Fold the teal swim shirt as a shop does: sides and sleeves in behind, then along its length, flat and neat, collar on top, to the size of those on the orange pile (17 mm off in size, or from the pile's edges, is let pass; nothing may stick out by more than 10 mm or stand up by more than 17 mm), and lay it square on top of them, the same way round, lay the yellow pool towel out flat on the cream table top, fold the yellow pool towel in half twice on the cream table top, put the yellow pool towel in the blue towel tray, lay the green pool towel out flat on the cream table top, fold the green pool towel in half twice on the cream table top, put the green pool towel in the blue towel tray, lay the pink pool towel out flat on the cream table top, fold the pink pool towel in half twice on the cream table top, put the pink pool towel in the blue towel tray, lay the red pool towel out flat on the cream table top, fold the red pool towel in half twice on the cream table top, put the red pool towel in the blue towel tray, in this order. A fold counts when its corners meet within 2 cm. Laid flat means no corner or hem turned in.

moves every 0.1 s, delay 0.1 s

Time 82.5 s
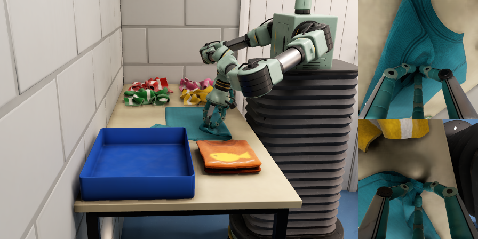C518 R547619664500600500562500421026t500479646i518510646m482511646e538567733 L527618600471596497460485410009t500511647i512493647m489493647e556559533

Lt500494500i495502500m505503500
Lt500493499i495503500m506504499
Lt500492499i495503500m507505499
Li494504499m503503498
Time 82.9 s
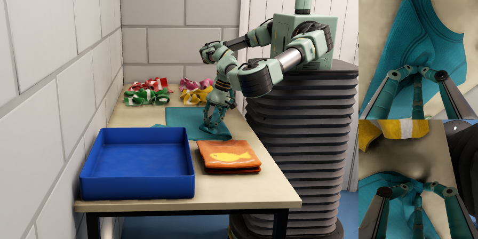C518 R547619664500600500562500421026t500479646i518510646m482511646e538567733 L527618600471596497460485410002t500507648i507495647m491494649e556559533

Lt500496498i493504499
Lt500481489i481511487m521514486
Lt500470479i468519471m535522470
Lt500462469i461524454m543527454
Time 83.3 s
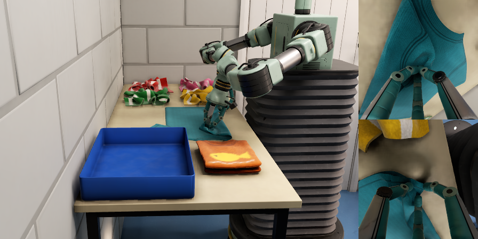C518 R547619664500600500562500421026t500479646i518510646m482511646e538567733 L527618600471596497460485410000t500506649i504496649m492493649e556559533

L501499501
L501499502t500463470i462523456m538526456
hold
L501499503e497498502
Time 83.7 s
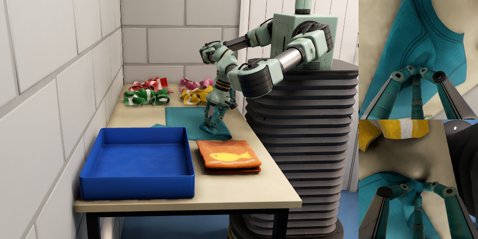C518 R547619664500600500562500421026t500479646i518510646m482511646e538567733 L527618600471596498460485410000t500505648i504497648m497494647e556559533

L501499503e495493502
L501499503e495493502
Le496494502
L501499502
